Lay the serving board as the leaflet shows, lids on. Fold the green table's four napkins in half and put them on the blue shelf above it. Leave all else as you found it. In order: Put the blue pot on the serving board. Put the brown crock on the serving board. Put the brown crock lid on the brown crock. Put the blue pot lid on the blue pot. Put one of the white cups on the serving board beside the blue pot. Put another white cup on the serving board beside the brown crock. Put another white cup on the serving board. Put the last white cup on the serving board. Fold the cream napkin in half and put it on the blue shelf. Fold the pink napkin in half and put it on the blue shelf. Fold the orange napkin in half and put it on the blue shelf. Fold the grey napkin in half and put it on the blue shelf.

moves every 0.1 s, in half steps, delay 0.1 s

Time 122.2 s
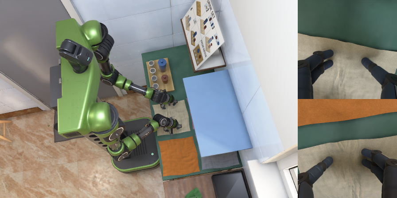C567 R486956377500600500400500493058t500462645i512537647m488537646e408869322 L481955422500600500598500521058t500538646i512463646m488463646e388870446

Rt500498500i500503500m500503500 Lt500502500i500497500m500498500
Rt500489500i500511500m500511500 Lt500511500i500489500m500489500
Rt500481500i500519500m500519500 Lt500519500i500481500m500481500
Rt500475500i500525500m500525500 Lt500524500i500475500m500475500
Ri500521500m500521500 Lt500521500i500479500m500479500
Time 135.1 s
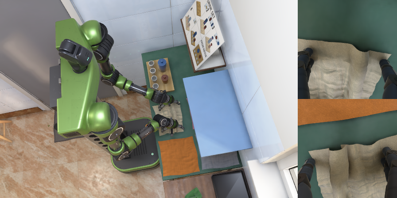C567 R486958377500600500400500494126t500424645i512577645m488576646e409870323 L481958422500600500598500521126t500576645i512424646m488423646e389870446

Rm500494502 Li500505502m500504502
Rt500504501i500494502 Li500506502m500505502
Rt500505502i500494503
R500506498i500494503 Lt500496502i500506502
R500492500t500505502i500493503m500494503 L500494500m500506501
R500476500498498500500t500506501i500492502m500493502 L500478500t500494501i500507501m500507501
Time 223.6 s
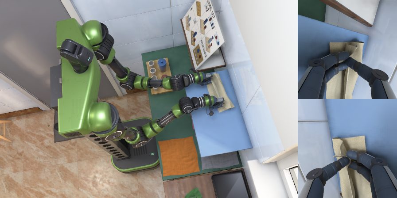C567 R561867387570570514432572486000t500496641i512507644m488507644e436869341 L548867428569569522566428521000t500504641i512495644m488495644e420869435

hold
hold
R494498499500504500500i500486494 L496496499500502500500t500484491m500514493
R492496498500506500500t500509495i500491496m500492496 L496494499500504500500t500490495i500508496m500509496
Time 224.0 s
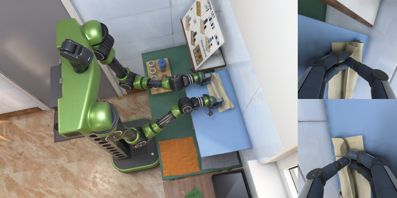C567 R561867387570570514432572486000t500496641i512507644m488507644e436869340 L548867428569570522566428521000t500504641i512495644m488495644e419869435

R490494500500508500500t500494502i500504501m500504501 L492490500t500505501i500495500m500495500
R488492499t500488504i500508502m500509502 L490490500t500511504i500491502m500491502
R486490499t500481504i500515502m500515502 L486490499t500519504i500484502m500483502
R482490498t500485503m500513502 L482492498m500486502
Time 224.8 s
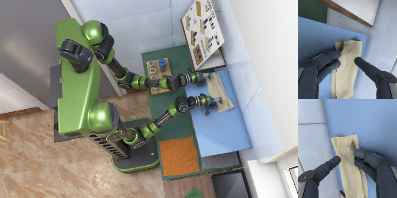C567 R556865386571570511431572489026t500478645i512521646m488521646e433869340 L544865427569570520567428520027t500523645i512479646m488479646e417869436

R444496492 L444496492500500502500
R439492490499500504500 L441492491499500506500
R437488490498500510500 L437486490498500510500
R437480490499500514500 L437478490497500514500
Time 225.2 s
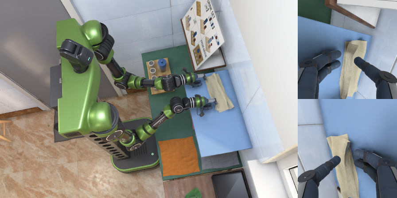C567 R548865385570570511431571489026t500478645i512521646m488521646e428870337 L536865426568571520568429520026t500522645i512479646m488479647e411870438

R443470491498500520500 L441470491496500520500
R448462493497500522500 L448464493493500521500
R458458495495498523500 L461460493493500523500
R470460495495498521500 L470460495493500521500
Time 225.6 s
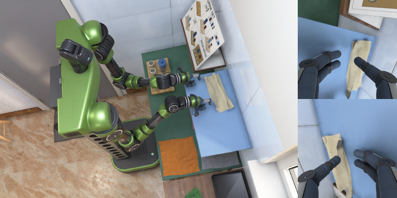C567 R539861383563577510424564488026t500478645i512521646m488521646e425870336 L527860424561577518574436522026t500522645i512479646m488479647e409870438

R480470498 L480470496497502516500
hold
hold
hold
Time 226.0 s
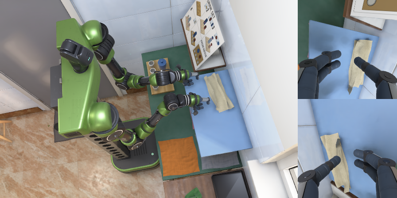C567 R536857383557582509420558486026t500478645i512521646m488521646e429870338 L524856423555582516579443523026t500522645i512479646m488479647e413870436

hold
hold
R504498501501502504500i500501500m500501500 L504498501499498504500i500499500m500499500
R508498502500502510500t500499500i500502500m500502500 L509498504498498510500t500502500i500498500m500498500
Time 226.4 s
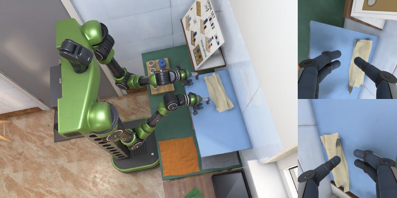C567 R536856383557582509419558486026t500478645i512521646m488521646e429870338 L524856423555582516579443523026t500522645i512479646m488479647e413870436

R516498503498504518500 L517498506495498515500
R521498505497504524500t500497500i500503500m500503500 L525498506493500521500t500503500i500497500m500497500
R529498506495504530500 L531498507492500527500
R533496507497504532500t500497500i500503500m500503500 L537496508491500531500t500503500i500497500m500497500
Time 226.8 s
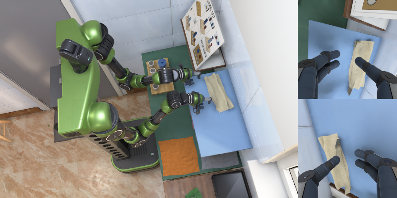C567 R539857384549587508414550487030t500476645i512523646m488523646e435869341 L527856424548587514583450525031t500525645i512477646m488477647e419869435

R535496508496504536500 L539496509490500535500t500502500
R534496505496504536500t500497500i500503500m500503500 L539496509488500534500t500503500i500497500m500497500
R533496507496504536500 L539496509488500536500
R534496505496506536500t500497500i500503500m500503500 L537496508488500534500t500503500i500497500m500497500
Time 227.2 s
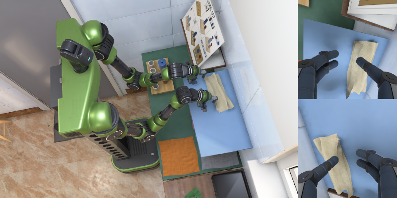C567 R544857385533594505406533488036t500473645i512526646m488526647e448865348 L533857425531594509591467527037t500528645i512474647m488474647e432865432

R533496507496506536500 L537496508490500535500
R533498507496506538500t500498500i500502500m500502500 L537498508490500535500i500498500m500498500
R533502507496504536500 L535502510490500535500t500501500
R532508503496502536500t500499500i500501500m500501500 L531508509490500535500t500501500i500499500m500499500
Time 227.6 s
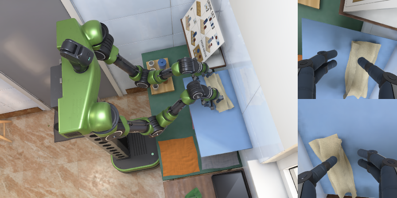C567 R549857386514599502401514490041t500470646i512529646m488529647e461858353 L538857427513599504595486528042t500530645i512471647m488471647e446859432

R530514503496500536500t500499500i500501500m500501500 L526514510490500535500i500499500
R526518502496500536500 L525518508490500535500
R520526500497500532500 L519526506489500530500
R516534500498500526500 L515534505492500525500
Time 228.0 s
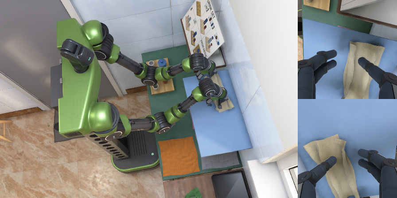C567 R553859386494600500401494491043t500469646i512529646m488530647e472851356 L543859428494600499596506529043t500531645i512470647m488471647e457852433

R508540500 L507540504495500515500
R502540500500500510500 L502540502
R498528500 L498528500
L496516499500500502500
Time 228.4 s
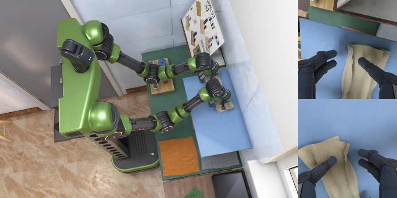C567 R555865386484599499402484491043t500469646i512530646m488530647e476848356 L544865428485599496595515528043t500531645i512470647m488471647e460849434

hold
hold
hold
hold
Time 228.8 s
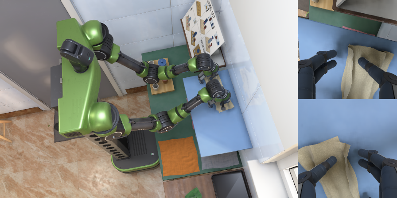C567 R555866386484599499402484491043t500469646i512530646m488530647e475848356 L544866428485599496595516528043t500531645i512470647m488471647e460850434

R494500499 L494498499
R490498498 L488498497
R482500498 L480498496
R476498497 L475500494
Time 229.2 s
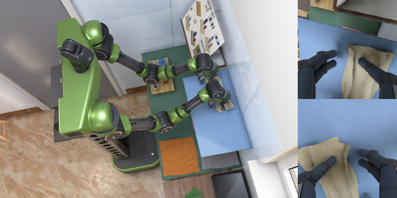C567 R555867386484599499402484491043t500469646i512530646m488530647e475849356 L543866428485599496595516528043t500531645i512470647m488471647e460850434

R470500495 L470500495
R468500495498498498500 L466500495500500498500
R466502495 L464502494
R466504495 L464504494
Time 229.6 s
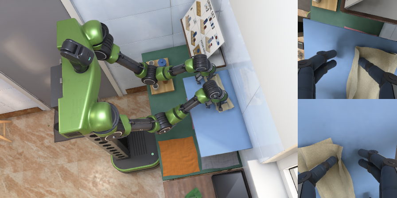C567 R551867385485599499402484491043t500469646i512530646m488530647e473851355 L539867427485599496595515528043t500531645i512470647m488471647e457852434

R468508495 L466508495
R472510496 L470510495
R478512497 L479512495
R486510499 L484512497
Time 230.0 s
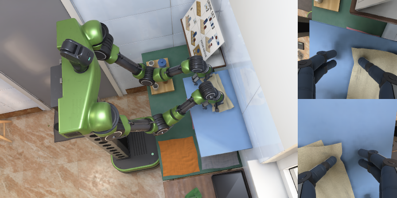C567 R546868385485599498402485490043t500469646i512530646m488530647e469854354 L534868427486599496595515528043t500531645i512470647m488471647e453855434

R490508500
hold
hold
hold
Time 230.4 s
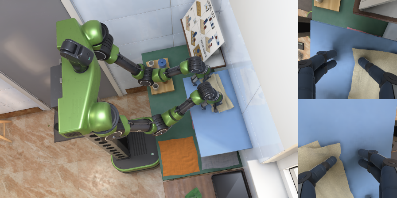C567 R545869385485599498402485490043t500469645i512530646m488530647e467855354 L533869426486599496595515528043t500531645i512470647m488471647e451856434

hold
R494502499 L494502499
R488502497 L488504499
R480502496 L480502498
R470502495 L472502496
R462500494 L466502495500500500500
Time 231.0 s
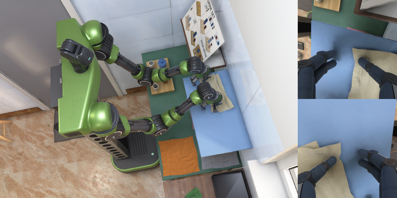C567 R544869384486599498402485490043t500469645i512530646m488530647e466855353 L532869426486599496595514528043t500531645i512470647m488471647e450856434

R454498494500500500500 L460500495t500501501
R450498493 L456500494
R446498492 L454500496500500500500
R446498492500502498500 L452500494
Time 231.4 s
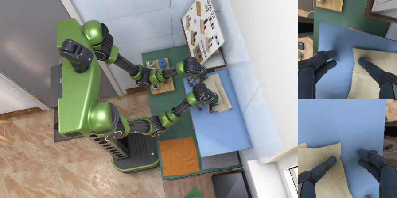C567 R538869384486599498402486490043t500469645i512530646m488530647e462858352 L527869425487599496595514528044t500532646i512470647m488471647e447859434

R446498492 L452500494
R446500492 L452498494500500500500t500499500
R446502492500500498500 L452498494500500498500
R448502493 L454498494
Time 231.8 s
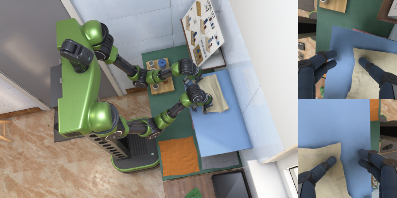C567 R530869382487599499401487491044t500469645i512530646m488530647e457861351 L521869424487599496595513528044t500532646i512470647m488471647e442861434

R446504492 L454500494
R446504492 L454502494
R446502492500500500500 L454504494500500498500
R448500493 L454504494
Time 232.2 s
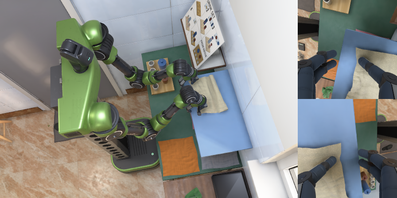C567 R523869381488599499401488491044t500469645i512530646m488530647e451864349 L514869423488599496595512528044t500531646i512470647m488471647e436864434

R452498494500500500500 L456506494t500500499
R459498493 L462506496
R466498495 L468502495
R474498496500500498500 L478500497
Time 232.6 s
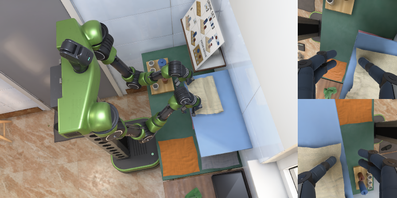C567 R516869380488599499401488491044t500469645i512530646m488530647e446866347 L508869423490599496595511528044t500531645i512470647m488471647e431866434

hold
hold
Lt500500501
R498500500
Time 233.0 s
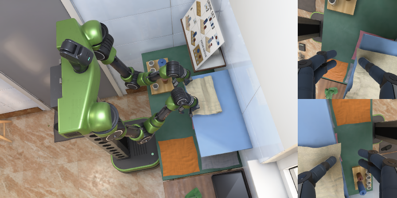C567 R513869380489599499401489491044t500469645i512530646m488530647e443867346 L505869422489599496595511528044t500531645i512470647m488471647e429866434

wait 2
R498490500498500498500 L498492500502502498500t500499500
R502478500499500496500t500501500 L500482500503502495500i500501500m500501500
R512468501500500492500t500504499i500497499m500497499 L512472501504502491500t500496499i500503499m500503499
R526466502501500488500t500502500i500498500m500498500 L526466502505500487500t500499500i500501500m500501500
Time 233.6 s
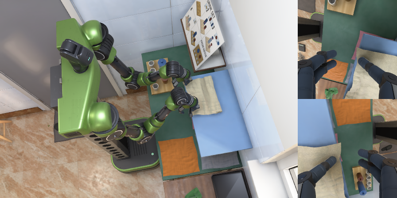C567 R513868380490599499401490491043t500469645i512530646m488530647e443867346 L505868422490599497595510528043t500531646i512470647m488471647e429866434

R546474504502500484500t500505499i500496499m500496499 L548472505503502484500t500496499i500503499m500503499
R563482504502500482500t500501501i500498501m500498501 L566482506504502482500t500499500i500502500m500501500
R575490504502500480500t500505499i500497500m500497500 L578488509504502480500t500495499i500503500m500504500
R581492506500500480500t500500501i500499501m500499501 L582492510507502479500t500499501m500501501
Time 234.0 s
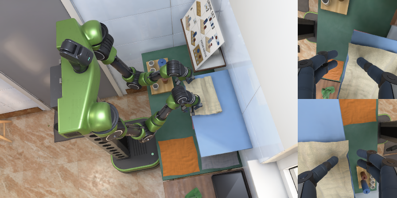C567 R519864380497600500400497491036t500473645i512526646m488527646e447865348 L511864423497600499596503527038t500528645i512473646m488473646e433865433

R583494506501500478500 L584492510507502479500t500496500i500503500m500503500
R583494506501500478500t500499500 L584494508507504479500t500500501i500501500m500501500
R583496506503500478500t500501500i500499500m500499500 L584496508505504479500t500497499i500502500m500503499
R579500505502500480500 L582500508504504480500t500501500i500500501m500500501
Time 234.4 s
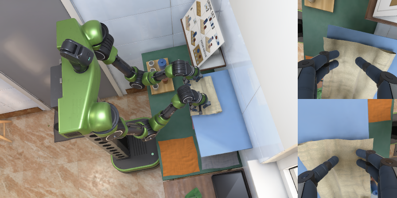C567 R532863381507600500401507491035t500473646i512526647m488526647e451864349 L525863424507600503596492526032t500525645i512476646m488475646e438863433

R569514505 L570514507m500500501
R552526503500500490500 L554526506502500490500m500499500
R533536501 L532536503
R514534501 L514536501
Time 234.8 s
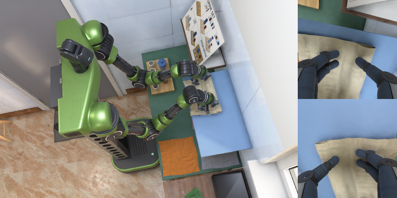C567 R544865382515599501402515491033t500475645i512525647m488525647e454862349 L537865426515599504596484524033t500525645i512476647m488476647e441861433

R502524500 L504526501
hold
hold
Li500499500
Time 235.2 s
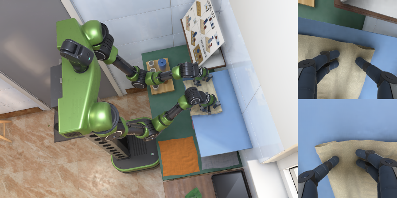C567 R546869382517599501402517491033t500475645i512525647m488525647e453863348 L539869426517599505595483525033t500525645i512476647m488476646e440862433

R500502500
hold
Rt500499500m500501500 Lm500499501
R498502500502498500500i500501500 L496502501
R496504499t500498500i500502500m500503500 L494504501
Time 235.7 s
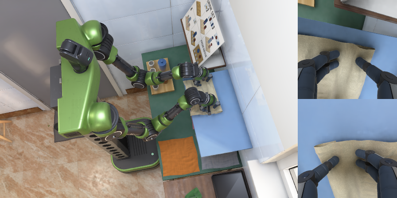C567 R546869382517599501402517491033t500474646i512524647m488524646e453863348 L539869426517599505595483525032t500525645i512476646m488476646e440862433

R492502498t500499500 L490504500i500498501
R490504498t500498500i500504500m500504500 L488504499500502500500
R486504497m500505501 L484504498
R484504498t500498500i500507501m500507501 L482504498m500497501
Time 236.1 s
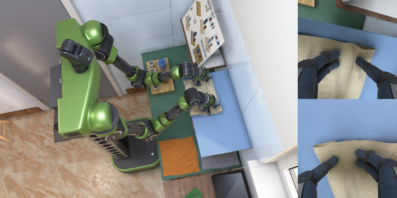C567 R545869382517599502402517490035t500472646i512524646m488525646e452863348 L538869426517598504595483525031t500525645i512477646m488478646e440862433

R482504498t500498500i500507501 L480504498i500496501m500496501
R482504498i500507501m500507501 L478506497500500500500
R482506498m500507501 L478506497i500495501
R482506496i500506501 L480506498m500495501
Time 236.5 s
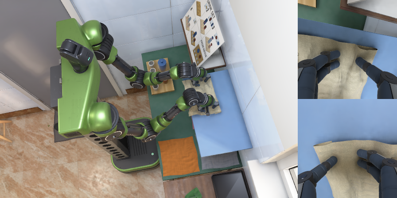C567 R543869382517599502402517490040t500470646i512528646m488528646e451864347 L536869426517598504595482524031t500525645i512477646m488478646e438863434

R482506496i500506502 L480506498i500494502m500494502
R482506496m500506502 L480506498
R484506497 L480508496m500493502
R484508497 L482508496i500493502
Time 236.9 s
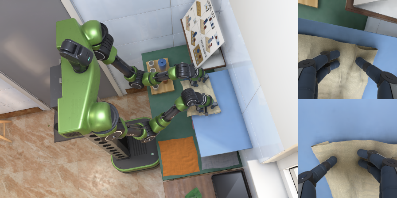C567 R541869381517599502402517490041t500470646i512528646m488529646e449865347 L533869425517598504595482524031t500525645i512477646m488477646e436864434

R486508497 L484508498m500493502
R488508497 L486508499
R490506498 Lm500492502
Li500492502
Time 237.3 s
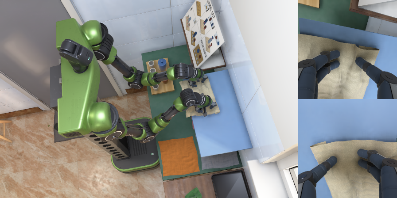C567 R539869381517599502402517490041t500470646i512528646m488529646e448865347 L532869425517598504595482524031t500525645i512477646m488477646e435864434

Rm500505502
Lm500491502
Li500492502
Rm500504501 Li500491502
Lm500491502
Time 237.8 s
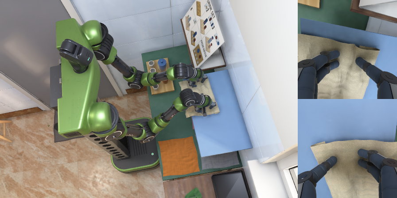C567 R539869381517599502402517490041t500470646i512529647m488529647e448865347 L531869425517598504595483524032t500525645i512476646m488476646e434864434

hold
R498508500
R498510500499500504500 L498510500499500506500
R498512500498502510500 L498512500497498514500
R500514500496502518500 L500512502496498520500
R502514500497502524500 L500514502494498525500i500492502
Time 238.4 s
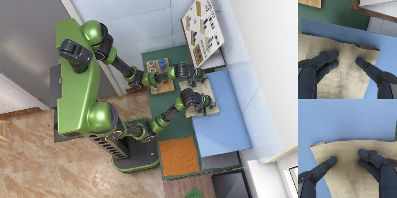C567 R539869381514599502401514490041t500470646i512529647m488528647e449865347 L531869425514599503596486525033t500525645i512475646m488475646e436864434

R502514500496500526500i500505502m500505501 L500514502494500525500
R500514500497500524500 L500514500495500523500i500493502m500492502
hold
Ri500504501 L496510499498500510500i500494502m500493502
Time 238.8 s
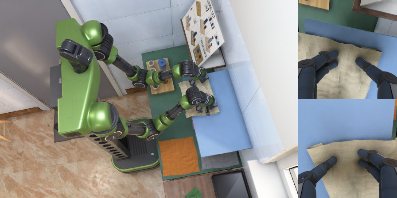C567 R540870381501600500400501491041t500470646i512529647m488529647e455862349 L532870425501600500597499525035t500525645i512474647m488474647e442861433

Li500495502m500494502
L494510501i500498501m500497501
Lt500496499i500504499m500504499
Lt500493498i500507498m500507498
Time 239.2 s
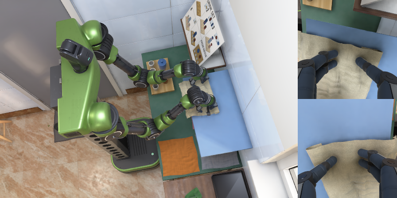C567 R539870381499600500400499491042t500470645i512529647m488530647e457861350 L532870425498600500597502525036t500525645i512473647m488472647e444860433

Rt500501500m500502501 Lt500492498i500508498m500508498
Ri500503501
Lt500498500i500503500m500503500
Lt500501501i500501501m500501501
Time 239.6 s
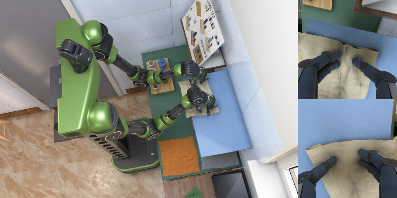C567 R539870381499600500400499491042t500470645i512529647m488530647e457861350 L532870425498600500597502525021t500518643i512480645m488479645e443860433

Rm500501500 Li500499501m500500501
Lt500502502m500499501
hold
Ri500502500 L498506500500500500500
R496506499501500494500m500500501 L496504499502500492500
R494502499502500484500 L494502499504500482500
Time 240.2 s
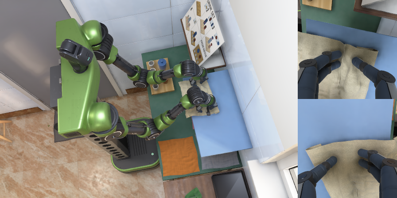C567 R539870381500600500400499491042t500470645i512529647m488530647e456861350 L532870425499600500597501525021t500518644i512480646m488480646e443860433

R492500498504500472500t500501500 L492500498508500471500t500503501
R490500498504500462500m500499500 L492500498510500463500
R490502498503500460500t500499500i500501501 L490502498511500459500i500499501
R488504497503500460500t500499500 L488504497511500461500
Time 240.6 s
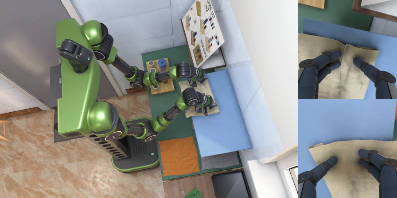C567 R539869381513599502401513491041t500471645i512530646m488529647e451864348 L531870425513599504596487525023t500520645i512480646m488480645e438863433

R488506497503500468500i500501501 L488506499507500469500
R488510497501500478500 L486508499505500479500
R486510497 L486510499
R484512497499500494500 L482510498t500502500i500496501
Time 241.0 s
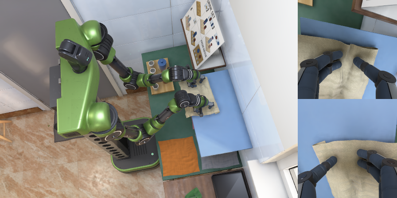C567 R537869381528596503405528491039t500470645i512527646m488527646e442867344 L530869424529596507592470524021t500521645i512483645m488482645e428867434

R482512496 L480510498t500505500i500491502m500491502
R480510496i500506502m500504502 L478510497i500488503m500489503
R480510496i500508502m500506502 L478510497i500486503m500487503
R482510496499500504500i500510503m500508503 L480512498501500504500i500485503m500486503
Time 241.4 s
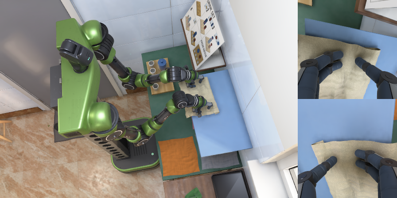C567 R536869381530595503405530491036t500470645i512523645m488523645e439868343 L528870424530595507592469524025t500525645i512483644m488483644e424868435

R486512497500500510500i500511503m500509503 L484512498497500512500i500484503m500485503
R492512498498500520500i500512503m500510503 L490514500495500521500i500484504m500484504
R498514498497500530500i500513503m500511502 L498514502493500531500i500484504m500484504
R502514498496500538500i500513503m500512502 L502514502491500539500i500484504m500484504
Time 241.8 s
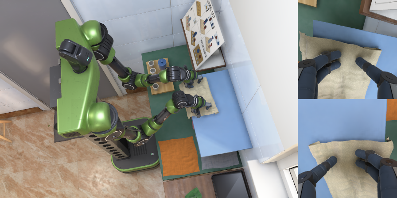C567 R534869380525597503404525491037t500470645i512524646m488524646e439868343 L526869424525597506593474524029t500525645i512479645m488479645e425867435

R504514499495500540500i500514502m500512502 L502514502491500541500i500483504m500484504
R502512498495498540500i500514502m500512502 L500512502491500539500m500484504
R498510500497498530500i500513502m500511502 L496512499494500529500i500485503
R496508499i500511502
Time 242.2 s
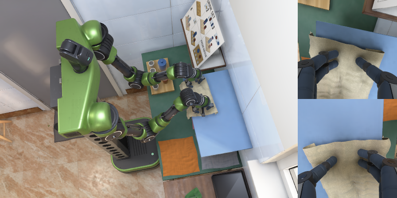C567 R535870380505600501401505490043t500470645i512530647m488530647e449865347 L527870424505600501597494525036t500525645i512472647m488473647e435864434

R494506499498500508500 L494510499i500491502
Rt500504499i500497499m500496499 Li500495502m500493502
Rt500510498i500489498m500489498 Li500497501m500495501
Rt500517495i500483496m500483496 Li500500501m500497501
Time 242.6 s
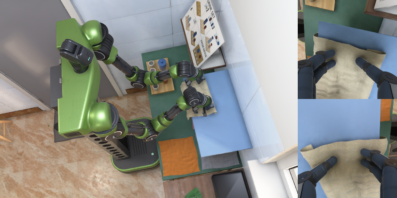C567 R534870380499600500400499490044t500472645i512534647m488533647e453863348 L526870424500600500597500525041t500525645i512467648m488469648e439862433

Rt500515495i500484496m500484496 Li500501501m500499501
Rt500508498i500491498m500490498 Li500502500m500500501
Rt500501502i500497501m500497501 Li500503500m500501500
Rt500497503i500501502m500501502 Li500505500m500502500
